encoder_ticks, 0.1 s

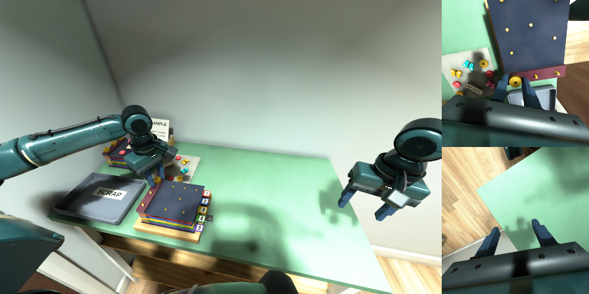R joints 100 55 -102 110 94 -84 64, 434 -240 938, 1 0 -100, 16 99 0, 68. L joints 63 69 -64 114 82 -95 115, 399 323 905, -1 0 -100, -95 30 1, 29. Torso joints 368. Base. Camera 112 25 1309, 76 22 -61, 28 -96 0
3190,2671,885,3300,3117,1088,2775,68,2770,2835,1315,3350,2983,971,3361,29,368,0,0,2048

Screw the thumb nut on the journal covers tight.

3191,2671,885,3300,3118,1088,2774,68,2779,2839,1304,3350,2987,977,3575,29,368,0,0,2048
